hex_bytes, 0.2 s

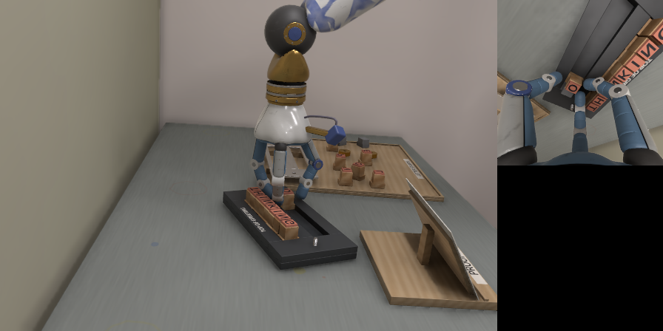R 68 307 778, 2 100 0, -92 2 -38, 30, tips 0 -39 146, 13 7 146, -13 7 146. Base. Camera 347, 2 32 95, 100 -6 0

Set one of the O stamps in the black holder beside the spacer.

800800800800800800C3E8008488087DF7E58028217E6802800800800
